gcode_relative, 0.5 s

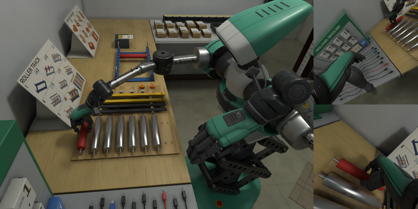R 769 -66 49, 0 1 -100, 99 -17 0, 14, tips 15 26 124, 17 66 126, 7 43 70, -10 40 62, -21 39 56. L 419 344 302, 0 0 -100, -99 17 0, 96, tips 15 12 123, 21 -106 124, 4 -106 125, -13 -107 122, -28 -104 102. Base. Camera 665 630 710, -24 -75 -62, -96 27 4

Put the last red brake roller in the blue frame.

T1 G91 G1 X-19.2 Y-34.4 Z83.9 A-0.1 B0.1 C-5.7 S0.0
T1 M100 (middle) 0.0 0.1 -4.1
T1 M100 (ring) 0.1 0.3 -3.0
T1 M100 (little) -0.6 0.7 -2.6
